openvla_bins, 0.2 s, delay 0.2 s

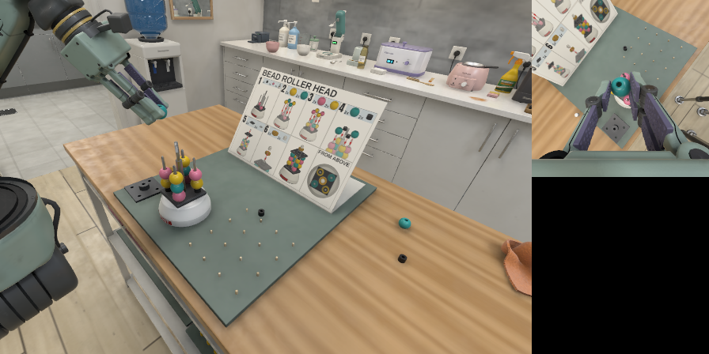R -214 -134 504, 54 64 54, -13 70 -70, 27. Base. Camera 470, 6 -82 -57

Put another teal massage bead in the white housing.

125 152 145 126 150 129 47 128 128 128
